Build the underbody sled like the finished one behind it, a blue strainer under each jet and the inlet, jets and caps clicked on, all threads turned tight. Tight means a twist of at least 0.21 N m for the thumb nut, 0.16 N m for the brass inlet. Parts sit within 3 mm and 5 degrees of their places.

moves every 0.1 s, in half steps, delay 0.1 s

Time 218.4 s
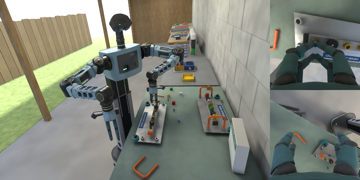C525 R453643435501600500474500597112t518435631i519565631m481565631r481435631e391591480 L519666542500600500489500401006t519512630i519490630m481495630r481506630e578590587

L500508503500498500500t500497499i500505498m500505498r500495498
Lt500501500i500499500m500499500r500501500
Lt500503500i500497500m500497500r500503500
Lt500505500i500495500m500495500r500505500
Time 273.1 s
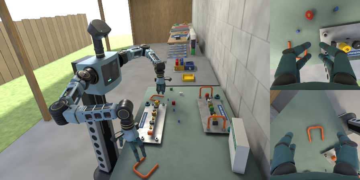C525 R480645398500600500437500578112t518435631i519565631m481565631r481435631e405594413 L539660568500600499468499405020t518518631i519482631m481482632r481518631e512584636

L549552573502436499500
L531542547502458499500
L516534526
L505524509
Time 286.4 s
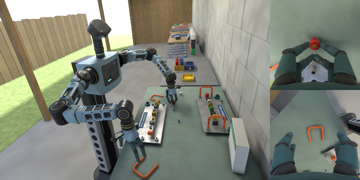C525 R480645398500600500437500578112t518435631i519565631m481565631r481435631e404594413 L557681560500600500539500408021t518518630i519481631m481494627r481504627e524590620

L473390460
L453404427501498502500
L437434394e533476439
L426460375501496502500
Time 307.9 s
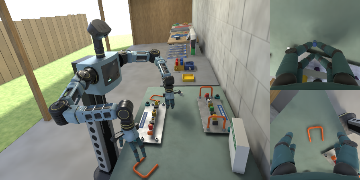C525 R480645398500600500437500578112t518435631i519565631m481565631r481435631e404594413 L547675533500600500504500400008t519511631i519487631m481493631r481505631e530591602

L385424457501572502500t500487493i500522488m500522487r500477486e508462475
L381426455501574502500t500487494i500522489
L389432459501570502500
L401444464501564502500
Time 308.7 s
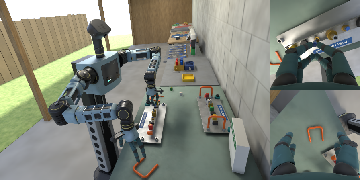C525 R480645398500600501437500578112t518435631i519565631m481565631r481435631e404594413 L515659520500600500438501422006t519510630i519488630m481494631r481504631e532583593

L496522501
L497516503
hold
L500504503
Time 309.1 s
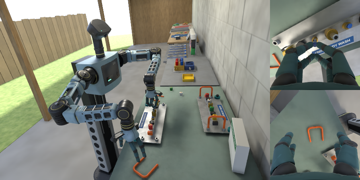C525 R480645398500600500437500578112t518435631i519565631m481565631r481435631e404594413 L514663520500600500436500423006t519510630i519488630m481494631r481504631e532585591

hold
hold
L500500503
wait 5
L498504501
L498510501
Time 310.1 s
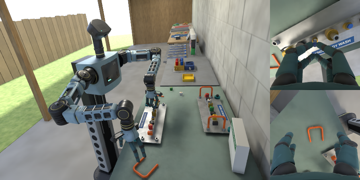C525 R480645398500600501437500578112t518435631i519565631m481565631r481435631e404594413 L514663520500600500436500423006t519510630i519488630m481494631r481504631e532585591

L498514501
L498514501
L498512501
L498510501
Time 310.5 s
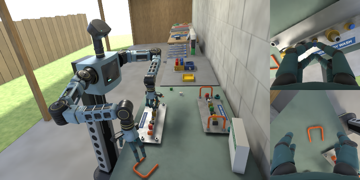C525 R480645398500600501437500578112t518435631i519565631m481565631r481435631e404594413 L514665520500600500436500423006t519510630i519488630m481494631r481504631e532586591

hold
hold
hold
L500504503
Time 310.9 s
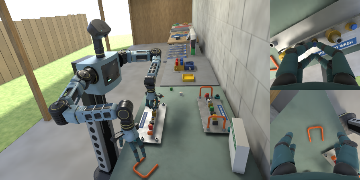C525 R480645398500600500437500578112t518435631i519565631m481565631r481435631e404594413 L514666520500600500436500423006t519510630i519488630m481494631r481504631e532587590

L500508503t500490496i500517492m500517491r500483490
L500508503t500497499i500506498m500506498r500494498
Lt500501500i500499500m500499500r500501500
Lt500503500i500497500m500497500r500503500
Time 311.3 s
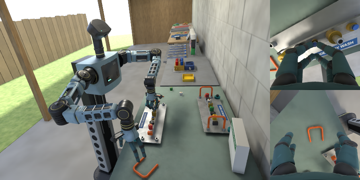C525 R480645398500600501437500578112t518435631i519565631m481565631r481435631e404594413 L514668520500600500436500423007t519511630i519487631m481493631r481505631e532588590

Lt500505500i500495500m500495500r500505500
Lt500507500i500493500m500491500r500511500
L498496504t500504501i500496500r500510500
L498482504i500499500
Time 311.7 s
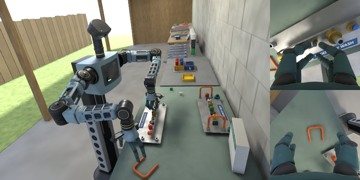C525 R480645398500600501437500578112t518435631i519565631m481565631r481435631e404594413 L514668520500600500436500423020t519517631i519482631m481486631r481513632e532588590

L502464509t500505500i500496500m500492499r500508499
L526452535501496502500t500508500i500493500m500490500r500510500
L554450567502490506500i500493500
L582468601504486507500t500504500
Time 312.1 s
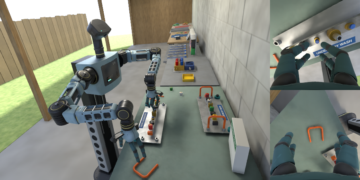C525 R480645398500600501437500578112t518435631i519565631m481565631r481435631e404594413 L516662523500600500437500422031t519524631i519477631m481477631r481523631e532585593

L597488619503484510500
L605502629503482510500e464492607
L608508632505482509500
L610508632506482508500
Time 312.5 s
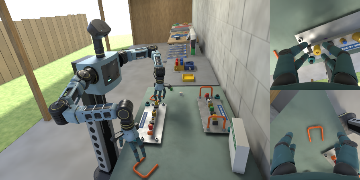C525 R480645398500600501437500578112t518435631i519565631m481565631r481435631e404594413 L533659542493600501445497416036t519526631i519474631m481474631r481526631e528583613

L610510632506482508500
L609510633508482509500
L609510633508482509500
L609510633506482508500
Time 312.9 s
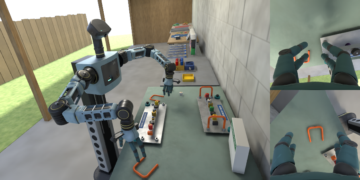C525 R480645398500600501437500578112t518435631i519565631m481565631r481435631e404594413 L552661565487599503455497411036t519526631i519474631m481474631r481526631e521583625

L610508632506482508500
L606508630508482506500e513502481
L600510622508484506500
L583520602508486504500
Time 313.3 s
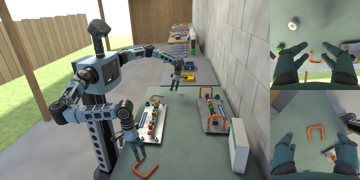C525 R480645398500600500437500578112t518435631i519565631m481565631r481435631e404594413 L571663587481598504465497406036t519526631i519474631m481474631r481526631e520585626

L565530576507490502500
L538536546
L518534522
L505526506502500499500
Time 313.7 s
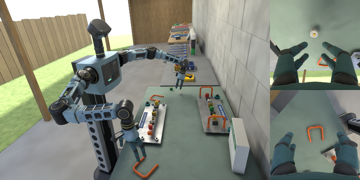C525 R480645398500600500437500578112t518435631i519565631m481565631r481435631e404594413 L582668600478597506470499405036t519526631i519474631m481474631r481526631e524587619

L500516500
hold
hold
hold
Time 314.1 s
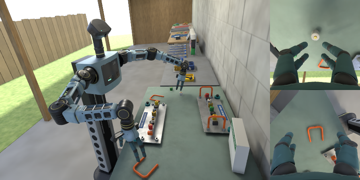C525 R480645398500600500437500578112t518435631i519565631m481565631r481435631e404593413 L582670600478597506470500405036t519526631i519474631m481474631r481526631e525589617

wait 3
L497514503
L497528503
L497544500
L497550500
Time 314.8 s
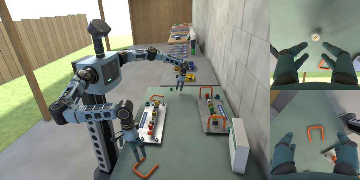C525 R480645398500600500437500578112t518435631i519565631m481565631r481435631e404594413 L582673600478597507470500404036t519526631i519474631m481474631r481526631e525590616

L497548500
L498536501t500494500i500506500m500506500r500493500
L498520501t500488500i500512500m500513500r500487500
Lt500488500i500512500
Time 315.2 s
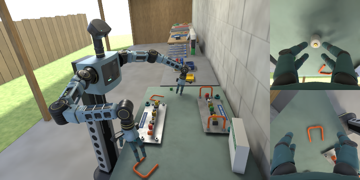C525 R480645398500600500437500578112t518435631i519565631m481565631r481435631e404593413 L582681600478597507470500405034t519525631i519475631m481475631r481525631e526595613

Lt500497499i500505499m500505498r500495498
Lt500491495i500518492m500514493r500486493
Lt500482491i500530484m500524486r500476486
Lt500478490i500533482m500526485r500474484
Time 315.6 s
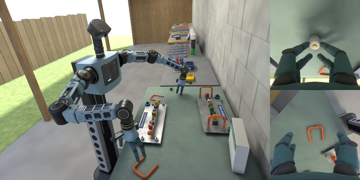C525 R480645398500600500437500578112t518435631i519565631m481565631r481435631e404594413 L582682600479597507470500405023t519519631i519480631m481488629r481512629e526595612

Lt500477490i500534482r500480488
Lt500479491i500530485m500516491r500483491
Lt500485495i500522491m500508497r500492497
L497496500t500489497i500516494m500503499r500497499
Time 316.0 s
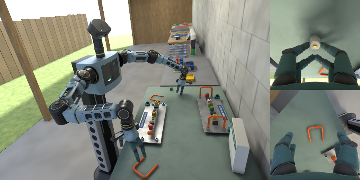C525 R480645398500600500437500578112t518435631i519565631m481565631r481435631e404594413 L582682600478597507470500405021t519519630i519481631m481494626r481505626e526595612

L496482498m500503499
L491466492500498500500
L474454465500492500500
L450450432500486500500
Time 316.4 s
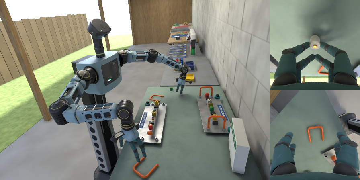C525 R480645398500600500437500578112t518435631i519565631m481565631r481435631e404593413 L582679599478597506471500404022t519519631i519481631m481493627r481506627e526594614

L428452399499480498500t500488496i500518493m500506497r500494497
L415456381499476498500t500485494i500522491m500509495r500491495e490468526
L411460372499474498500t500483494i500525489m500512494r500488494
L409462370500474500500t500481492i500528487m500515492r500485492
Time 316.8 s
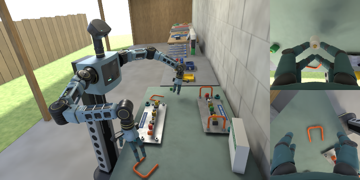C525 R480645398500600500437500578112t518435631i519565631m481565631r481435631e404594413 L570671582480598504482500402022t519519630i519481631m481494627r481506627e524588621

L408464368498474501500t500479491i500531484m500517490r500483490
L408464368498474501500t500477490i500534482m500520488r500480488
L407466370498474501500
L408464368498474501500t500478490e525486449
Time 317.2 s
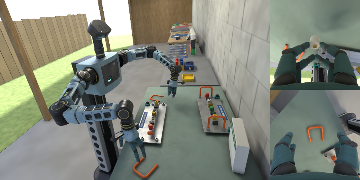C525 R480645398500600500437500578112t518435631i519565631m481565631r481435631e405594413 L555665560480598501497501400021t519518630i519481631m481495626r481505627e524585619

L408464368498474501500i500534481
L408464368497474503500
L408466368497474503500
L408464368497474503500
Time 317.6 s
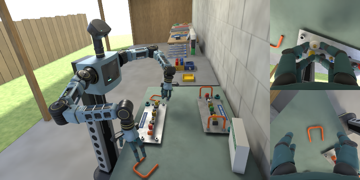C525 R480645398500600500437500578112t518435631i519565631m481565631r481435631e404594413 L539659537480598498513500401021t519518630i519481631m481495626r481505627e528583610

L409464370500474503500
L409464370500476503500e515486389
L408464371498476501500
L410466374497476503500
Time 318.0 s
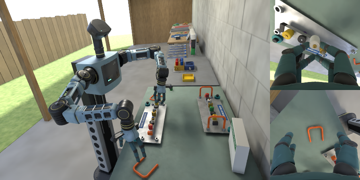C525 R480645398500600500437500578112t518435631i519565631m481565631r481435631e404594413 L524653514480598495527501404021t519518630i519481631m481495626r481505627e532581594

L420476387497476503500
L433492405497480503500
L451518434498486501500
L470542460498492501500
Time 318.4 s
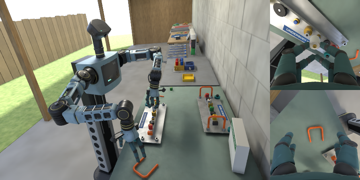C525 R480645398500600500437500578112t518435631i519565631m481565631r481435631e404594413 L510650495480598492539501408021t519518630i519481631m481495626r481505627e532580576

L486550483
L495542497
L498528501
L500518503t500483494i500527488m500512494r500487493
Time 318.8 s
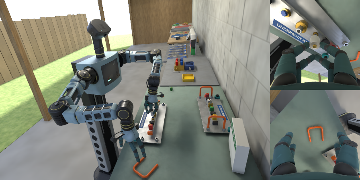C525 R480645398500600500437500578112t518435631i519565631m481565631r481435631e404594413 L508657491479597491541501409021t519518630i519481631m481495626r481505627e530584570

Lt500490497i500518493m500504498r500496498
L500504503i500517494m500503499r500497499
hold
Lr500496498
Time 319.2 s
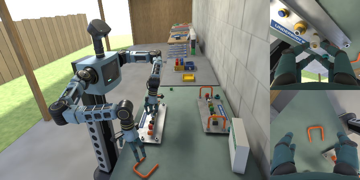C525 R480645398500600501437500578112t518435631i519565631m481565631r481435631e404594413 L508659491479597491541500409022t519519631i519480631m481493627r481506627e530585569

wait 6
L497504500
L497510500
L497514500
L498514501
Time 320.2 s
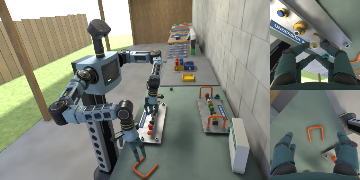C525 R480645398500600501437500578112t518435631i519565631m481565631r481435631e404594413 L508660491479597491541500409022t519519631i519480631m481493627r481506627e530585569

L498514501
L498514501
L498514504
L498512504
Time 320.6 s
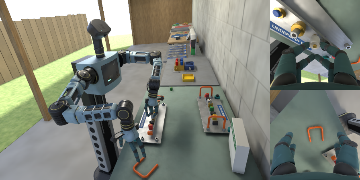C525 R480645398500600501437500578112t518435631i519565631m481565631r481435631e404594413 L508663491479597491541500409022t519519631i519480631m481493627r481506627e530587568

hold
hold
hold
hold
L500504503
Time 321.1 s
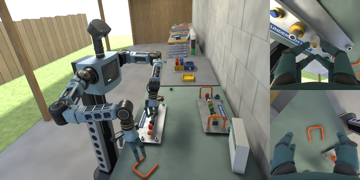C525 R480645398500600501437500578112t518435631i519565631m481565631r481435631e404594413 L507664491479597491541500409022t519519631i519480631m481493627r481506627e530588568

L500508503t500492497i500514495m500503498r500497498
Lt500497500i500505499m500501500r500499500
Lt500501500i500499500m500499500r500501500
Lt500503500i500497500m500497500r500503500
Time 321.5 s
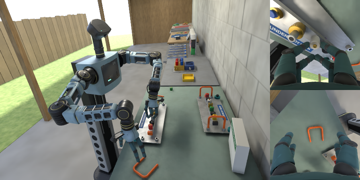C525 R480645398500600501437500578112t518435631i519565631m481565631r481435631e404594413 L508665491479597491541500409024t519520631i519480631m481493628r481507628e530588568

L500496503t500505499i500495499m500495500r500505500
L500486503t500505500i500495500m500489502r500512502
L498476504t500502500i500499500m500488503r500512503
L498472504m500490502r500511502
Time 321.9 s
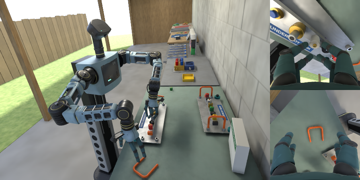C525 R480645398500600501437500578112t518435631i519565631m481565631r481435631e404594413 L508664491480597491541500409033t519525631i519475631m481486629r481514629e530588568

L498474504t500496500i500505500m500501502r500499502
L500482503t500496500i500505500m500502501r500498501
L500490503t500496500i500505500m500503501r500497501
Lt500496500i500505500m500504500r500496500
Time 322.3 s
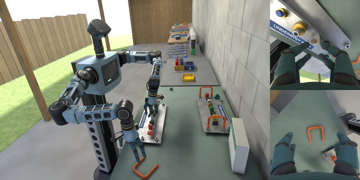C525 R480645398500600501437500578112t518435631i519565631m481565631r481435631e404594413 L508660491480597491541500409026t519521631i519479631m481482631r481518631e530586569

Lt500496500i500505500m500504500r500495500
Lt500496500i500505500m500505500r500495500
Lt500496500i500505500m500504500r500495500
L500506503t500496500i500505500m500505500r500495500
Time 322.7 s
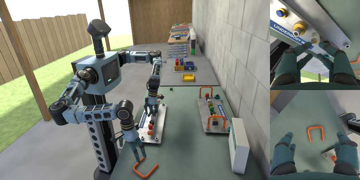C525 R480645398500600501437500578112t518435631i519565631m481565631r481435631e404594413 L508660491479597491541500409015t519516631i519485631m481487631r481513631e530586569

L500514503t500496500i500505500m500505500r500495500
L498522504t500496500i500505500m500505500r500495500
L498524504t500496500i500505500m500505500r500495500
L497526503t500499500i500502500m500501500r500499500
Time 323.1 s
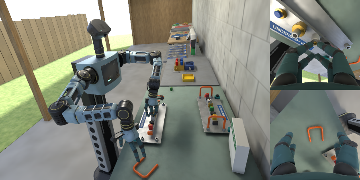C525 R480645398500600500437500578112t518435631i519565631m481565631r481435631e404594413 L508662491480598491542500409009t519513631i519488632m481492631r481507631e530587569

L497530503t500494497i500510496m500507496r500493496
L498530501t500494498
hold
hold
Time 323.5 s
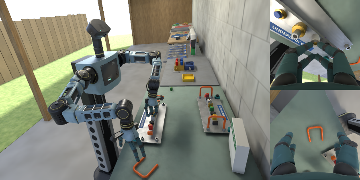C525 R479645398501600500437500577112t518435631i519565631m481565631r481435631e405594414 L508663491481598491542500409009t519513630i519488630m481494630r481506630e530587568

hold
L497512503498500504500e501500504
L499492506t500495499i500510498
L504454517t500499499i500504498m500500499r500501499
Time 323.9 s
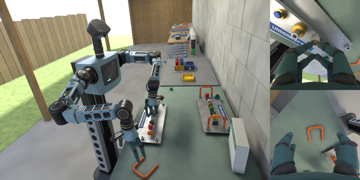C525 R480645398501600500437500578112t518435631i519565631m481565631r481435631e405594413 L508662491481598491542500409009t519513631i519487631m481494630r481506630e530586568

L512422537t500508500i500494500m500488501r500512501
L528422578498498501500t500515501i500483501m500481501r500519501
L541454616t500513501m500482501r500518501
L554488642
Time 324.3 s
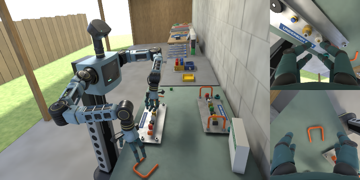C525 R480645397500600501437500578112t518435631i519565631m481565631r481435631e404594413 L511652498480598490542499409025t519522631i519480631m481481631r481519631e532581576

L559508651501498502500i500495500m500495500r500505500
L561516651t500501500i500498500
L560520650501498502500e466504639
L557520649e456506629
